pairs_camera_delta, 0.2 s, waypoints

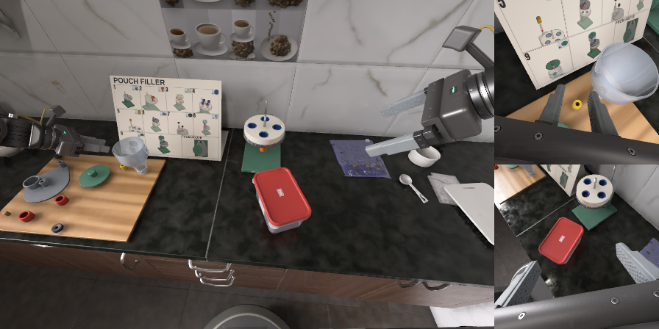R 255 -67 382, -50 21 84, 54 -69 49, 110. L -494 -64 694, 54 9 84, 67 55 -49, 34. Base. Camera 610, 0 -66 -75

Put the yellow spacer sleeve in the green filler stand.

R: position x=+0 y=+0 z=+0 | L: position x=-4 y=+29 z=+32 rotation rx=-0.1 ry=-0.2 rz=+0.0 | base forward=+0 left=+0 turn_left=+0.0
